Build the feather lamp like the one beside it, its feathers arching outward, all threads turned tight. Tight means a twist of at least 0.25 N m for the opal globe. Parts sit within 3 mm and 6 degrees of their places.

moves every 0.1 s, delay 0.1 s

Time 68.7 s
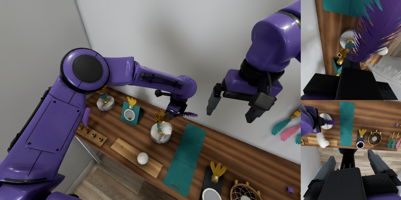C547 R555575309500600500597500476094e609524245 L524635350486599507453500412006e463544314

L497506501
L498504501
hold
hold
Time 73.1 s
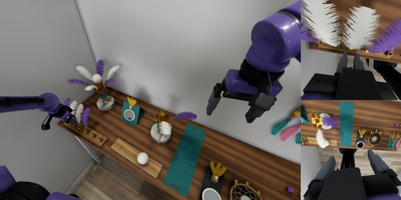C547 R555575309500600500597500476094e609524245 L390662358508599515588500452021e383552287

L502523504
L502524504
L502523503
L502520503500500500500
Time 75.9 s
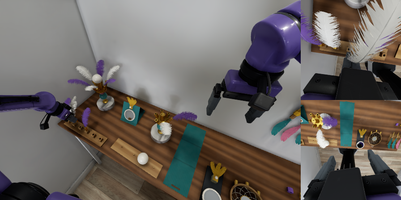C547 R555575309500600500597500476094e610524245 L394650359512596523588500452005e388538284

L548442496498502501500e545447496
L558452496497504501500e542458497
L564462495495506501500e540468499
L569471495494508502500e540475505
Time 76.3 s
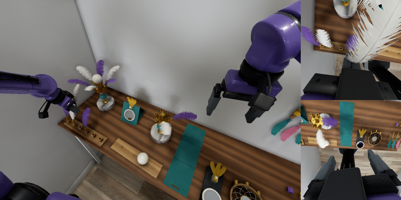C547 R555575309500600500597500476094e609524245 L410630358511597521587501450006e403521282

L573478495493509503500e541481510
L575484497493510504500e542486514
L576489497493510505500e544491517
L577492498493511505500
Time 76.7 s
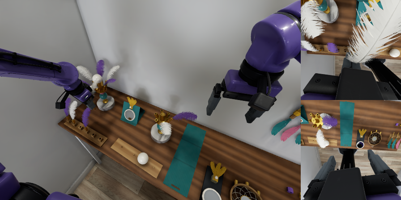C547 R555575309500600500597500476094e609524245 L435622357509599513581501441006e418515286

L577495498493511505500e542500521
L577497499493511505500e543505523
L576499500494511505500
L576501501494511505500
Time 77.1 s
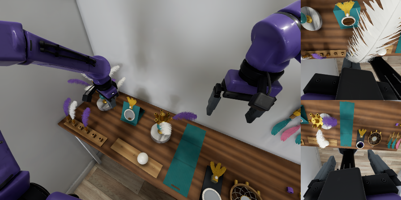C547 R555575309500600500597500476094e609524245 L461620357502600504573501431006e434516294

L576502501494511506500
L576503502494511506500
L576504503495511506500
L575506504495510505500
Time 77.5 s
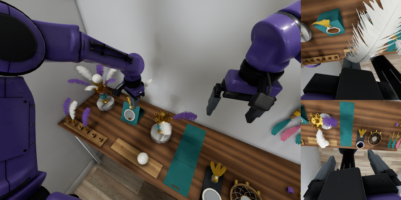C547 R555575309500600500597500476094e609524245 L487621357494600496563501422006e453522301

L574508504496509505500
L572512505497507504500
L569517505498506503500
L553521503
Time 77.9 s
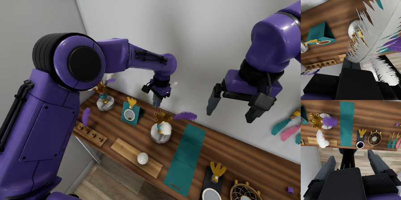C547 R555575309500600500597500476094e609524245 L513624359487599492554500416006e472537306

L535523502e522535508
L516516501e508520506
L505508501
hold
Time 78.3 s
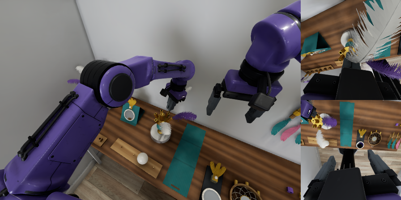C547 R555575309500600500597500476094e609524245 L525630360486599492552500415006e477546308

hold
hold
L500501500
L499502500
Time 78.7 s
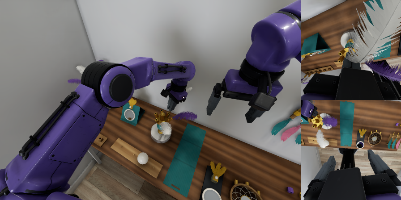C547 R555575309500600500597500476094e609524245 L525630360487599492552500415006e478546309

L498503500
L497504499
L497505499
L498506498
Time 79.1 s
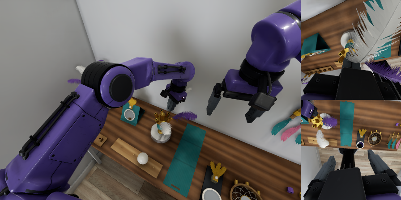C547 R555575309500600500597500476094e609524245 L525632360487599492553500415006e477546309

L498506499
L498506498
L497506498
L497506498
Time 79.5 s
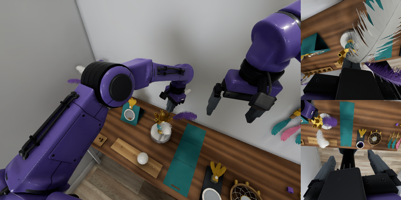C547 R555575309500600500597500476094e609524245 L524634359487599492553500415006e477546309

L497506499
L498506499
L497506499
L497506498
